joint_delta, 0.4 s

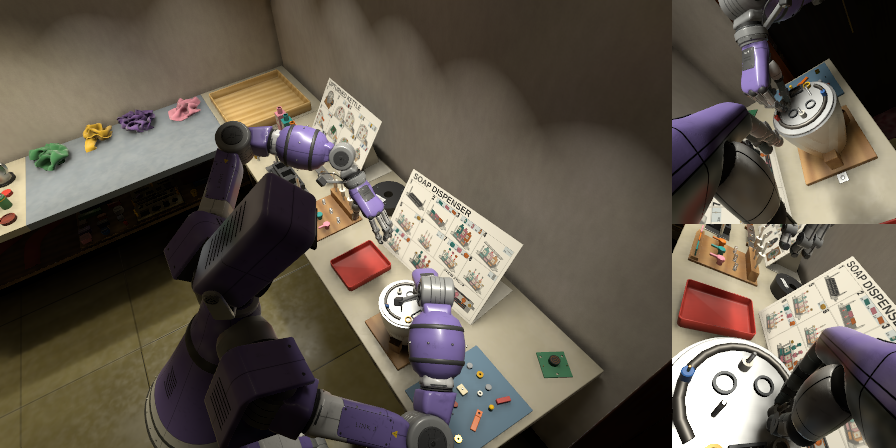R joints 82 40 -49 107 73 -76 -6, 506 -76 177, 1 0 -100, 50 87 1, 1, tips 16 34 124, 16 57 125, 7 45 63, -10 43 55. L joints -27 130 51 100 141 -52 -53, 486 149 264, 0 0 -100, -17 98 0, 96, tips 15 12 123, 21 -106 124, 4 -106 125, -13 -107 122. Torso joints 436. Base. Camera 111 -538 1151, 25 63 -74, 87 -48 -11

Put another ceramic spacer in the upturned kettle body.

R500500500500500500500505t501496500i500504500m500499501r500500500 Lt500500500i500500500m500500500r500500500 B500500500
